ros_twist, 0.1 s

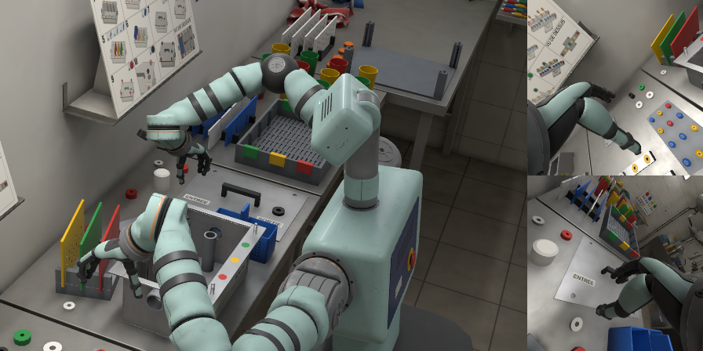R 515 -291 114, -5 -4 -100, -39 -92 6, 52, tips 12 7 104, 20 72 105, 5 72 105. L 382 340 280, 0 0 -100, -100 0 0, 81, tips 13 10 103, 18 -89 104, 3 -90 105. Base. Camera -190 1382 1256, 25 -81 -53, -93 -36 11

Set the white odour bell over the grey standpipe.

right_twist: {linear: {x: 0.213, y: -0.154, z: -0.075}, angular: {x: 0.13, y: -0.03, z: 1.13}}
right_gripper: {position: 0.052}
right_thumb: {thumb_x: 0.000, thumb_y: 0.000, thumb_z: 0.000}
right_index: {index_x: 0.000, index_y: 0.000, index_z: 0.000}
right_middle: {middle_x: 0.000, middle_y: 0.000, middle_z: 0.000}
left_twist: {linear: {x: 0.000, y: 0.000, z: 0.000}, angular: {x: 0.00, y: 0.00, z: 0.00}}
left_gripper: {position: 0.081}
left_thumb: {thumb_x: 0.000, thumb_y: 0.000, thumb_z: 0.000}
left_index: {index_x: 0.000, index_y: 0.000, index_z: 0.000}
left_middle: {middle_x: 0.000, middle_y: 0.000, middle_z: 0.000}
cmd_vel: {linear: {x: 0.000, y: 0.000}, angular: {z: 0.00}}
